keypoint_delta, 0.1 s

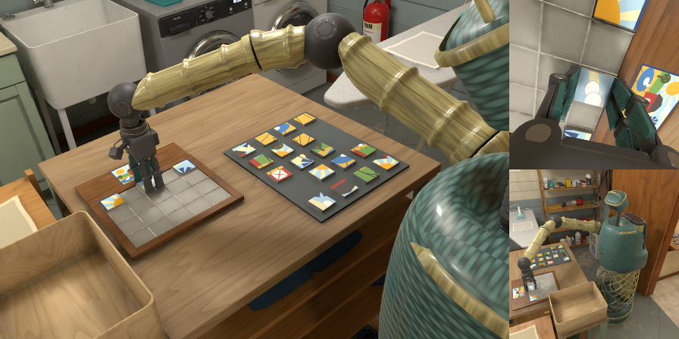R -342 759 1015, 1 100 0, -61 0 79, 50. Base. Camera 794, -5 59 80, 100 8 0

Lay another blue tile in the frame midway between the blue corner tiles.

R500500500507501491492501510 B500500500
